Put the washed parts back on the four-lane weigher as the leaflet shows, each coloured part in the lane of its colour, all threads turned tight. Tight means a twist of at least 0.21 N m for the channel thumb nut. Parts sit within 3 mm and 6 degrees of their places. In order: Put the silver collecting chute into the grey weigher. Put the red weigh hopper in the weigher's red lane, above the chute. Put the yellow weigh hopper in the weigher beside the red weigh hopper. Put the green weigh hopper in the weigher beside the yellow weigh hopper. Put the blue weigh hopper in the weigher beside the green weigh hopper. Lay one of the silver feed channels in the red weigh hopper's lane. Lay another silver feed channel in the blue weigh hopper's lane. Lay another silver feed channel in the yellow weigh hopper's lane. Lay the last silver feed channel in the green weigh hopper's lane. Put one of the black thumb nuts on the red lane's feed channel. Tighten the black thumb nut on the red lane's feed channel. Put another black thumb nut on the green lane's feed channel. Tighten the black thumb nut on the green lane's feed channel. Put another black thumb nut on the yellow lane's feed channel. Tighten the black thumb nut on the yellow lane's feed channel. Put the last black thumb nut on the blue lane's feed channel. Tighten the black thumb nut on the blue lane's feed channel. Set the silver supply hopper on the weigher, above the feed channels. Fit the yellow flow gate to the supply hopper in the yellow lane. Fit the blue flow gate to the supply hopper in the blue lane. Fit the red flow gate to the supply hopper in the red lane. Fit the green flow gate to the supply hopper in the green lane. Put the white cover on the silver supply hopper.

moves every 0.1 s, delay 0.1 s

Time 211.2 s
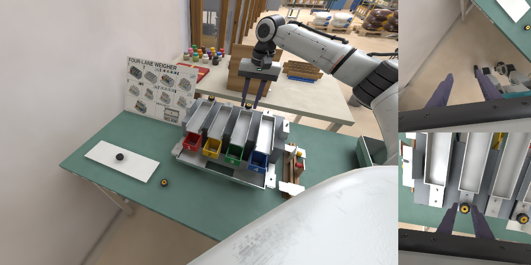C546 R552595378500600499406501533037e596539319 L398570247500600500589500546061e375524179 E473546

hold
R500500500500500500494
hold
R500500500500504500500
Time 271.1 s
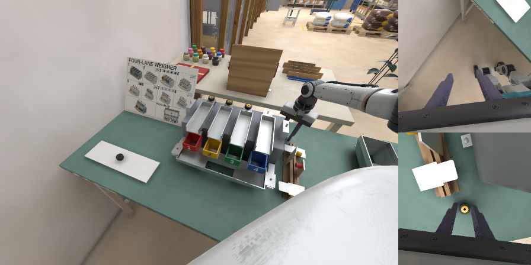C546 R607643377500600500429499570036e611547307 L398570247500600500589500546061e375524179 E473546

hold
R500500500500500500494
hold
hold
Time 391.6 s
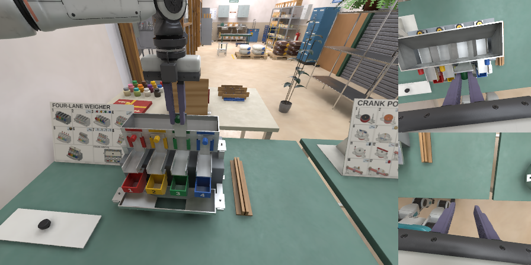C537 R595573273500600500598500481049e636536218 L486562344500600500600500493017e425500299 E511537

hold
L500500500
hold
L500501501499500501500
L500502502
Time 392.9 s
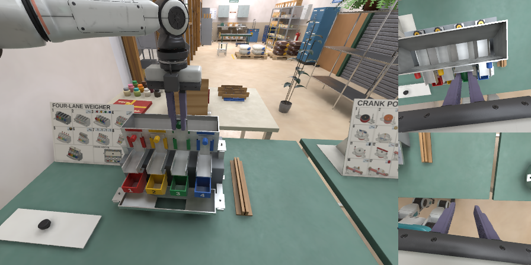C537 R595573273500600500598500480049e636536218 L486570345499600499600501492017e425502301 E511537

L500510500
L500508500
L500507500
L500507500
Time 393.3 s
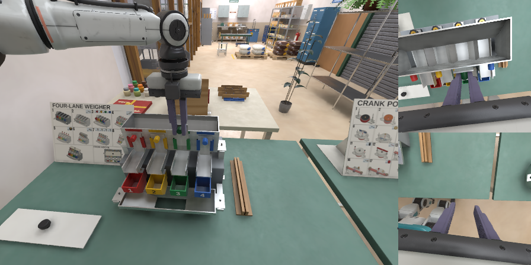C537 R595573273500600500598500480049e636536218 L486574345499600499600501492017e425504302 E511537

L500508500
L500510500
L500512500
L500513500
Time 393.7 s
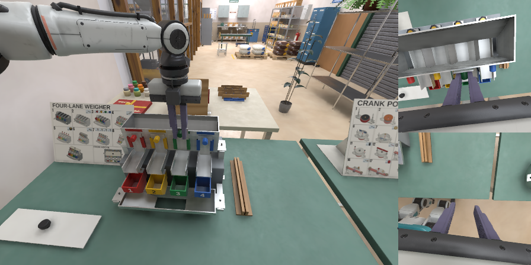C537 R595573273500600500598500480049e636536218 L486578345499600499600501492017e424505302 E511537

L500512500
L500510500
L500508500
L500505500
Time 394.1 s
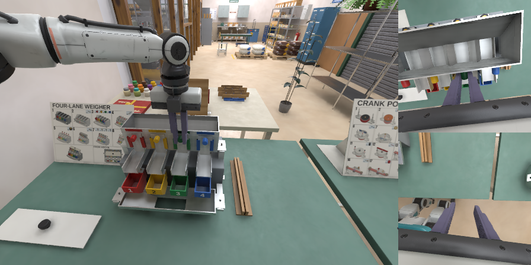C537 R595573273500600500598500480049e636536218 L486583345499600499600501492017e424507303 E511537

hold
hold
L500501500500500500511
hold
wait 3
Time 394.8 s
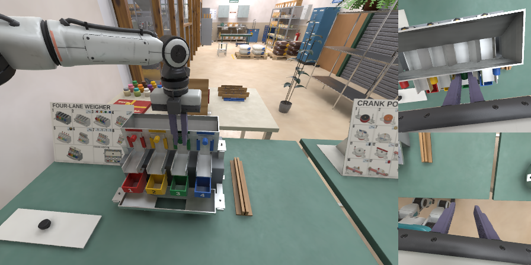C537 R595573273500600500598500481049e636536218 L486583345499600500600501492023e424508303 E511537

L500500500
hold
hold
L500493500
L500485500
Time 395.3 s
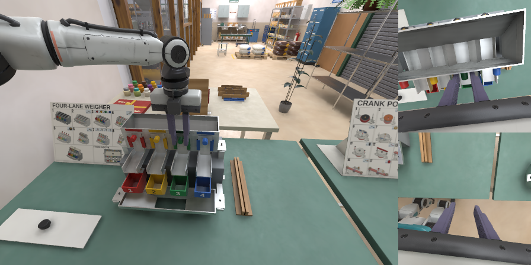C537 R595573273500600500598500480049e636536218 L486582345499600499600501492028e424507303 E511537

L497478499e499489494
L491476496e493488492
L476488489500502500500e476493489
R500500500 L461505482500503500500e459501486
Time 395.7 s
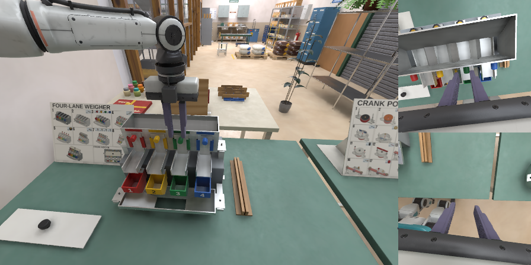C537 R595573273500600500598500481049e636536218 L480574342499600500600501491028e419503300 E511537

L452516479500504500500e451508483
L451519479500504500500e451512480
L452521478499504500500e453514477
L452522478499504500500
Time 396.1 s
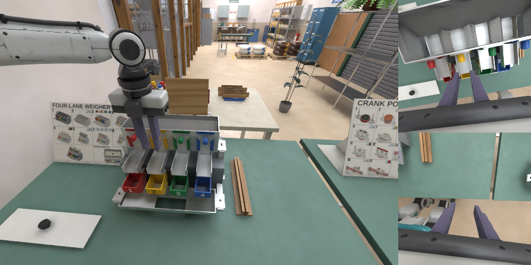C537 R595573273500600500598500480049e636536218 L460582333500600500599500485028e398508291 E511537

L454526479499503500500
L459530482499503500500
L473535488
L487537495500501501500e489523497
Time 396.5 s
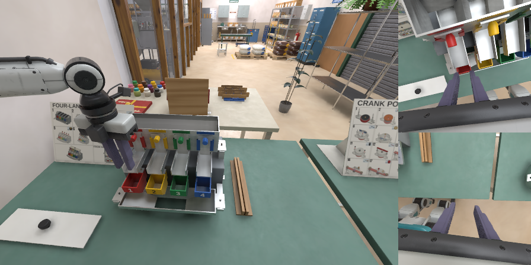C537 R595573273500600500598500480049e636536218 L443595326501600500598499481028e383518281 E511537

L496530499e497516503
L499521500e500507503
L500510500
L501503500
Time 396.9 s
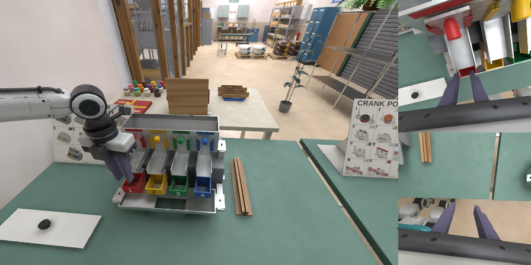C537 R595574273500600500598500481049e636536218 L442605325500600500598500481028e382523282 E511537

hold
hold
B500500501
B500500511
B500500528
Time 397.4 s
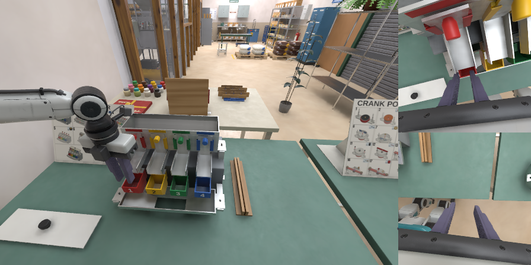C537 R595574273500600500598500480049e636536219 L442605325500600500598500481028e381523282 E511537

R499500501 L498500500 B500500542
B500500545
B500500537
B500500519
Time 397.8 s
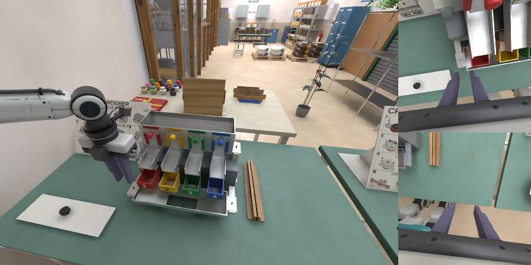C537 R595574273500600500598500481049e636536220 L442605325500600500598500481028e381523281 E511537

hold
R501500499 L502500500
hold
L500500500
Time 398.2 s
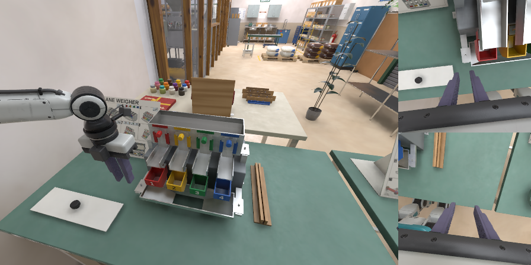C537 R595574273500600500598500480049e636536218 L442605325500600500598500481028e382523282 E511537

hold
hold
E501500
E515500
E541500
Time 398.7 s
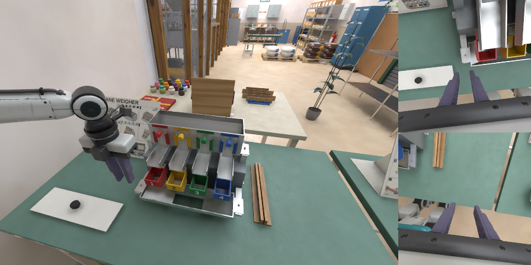C537 R595574271500600500598500479049e636536216 L443605326500600500598500479028e382523284 E512537

E571500
E589500
E587500
E563500
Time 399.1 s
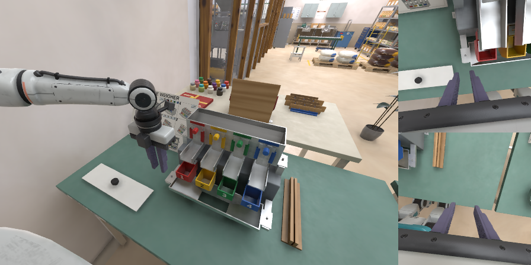C537 R604574238500600500586500449049e625536173 L478605339500600500586500449028e407523319 E531537

hold
hold
hold
hold
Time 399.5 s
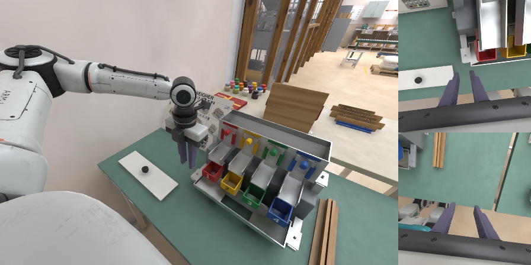C537 R605574226500600500579500439049e617536158 L491605341500600500579500439028e419523330 E538537

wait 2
L500493500500500500518
L497489501
L488496506
L478508511
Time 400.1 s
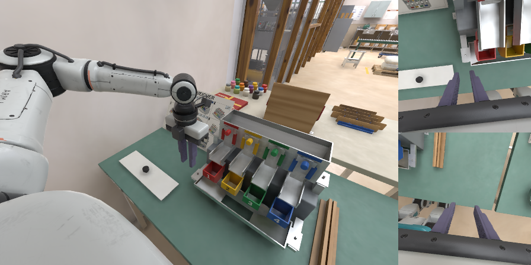C537 R605574226500600500579500439049e617536158 L490602342500600500579500439040e416523329 E538537

L468519515500501500500
L462526518
L459529519
L457530520
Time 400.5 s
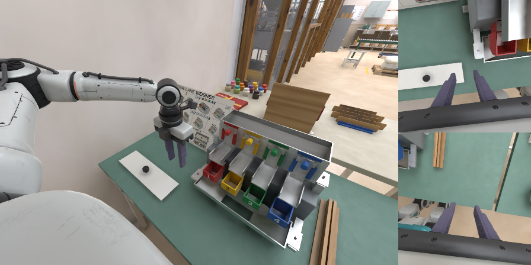C537 R605574226500600500579500439049e617536158 L476611349500600500578499438046e404532323 E538537

L457530521
L457530521500501500500
L457530520
L457530520501501501500
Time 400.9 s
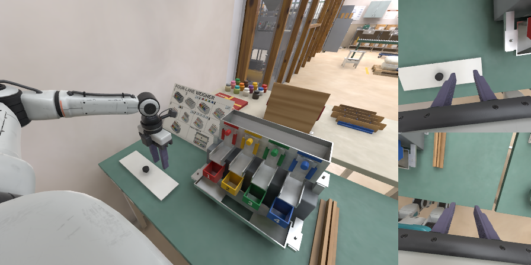C537 R605574226500600500579500439049e617536158 L457624358501600499578499437046e396539316 E538537

L462526518
L469522515
L477516511
L484511508
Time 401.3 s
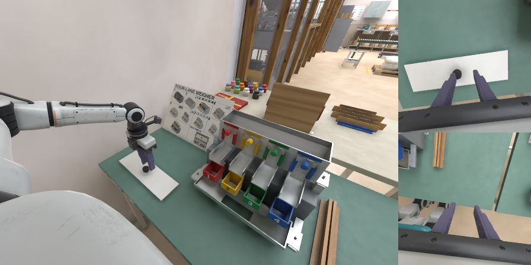C537 R605574226500600500579500439049e617536158 L442635365500600500577500437046e393541314 E538537

L492505504
hold
hold
hold
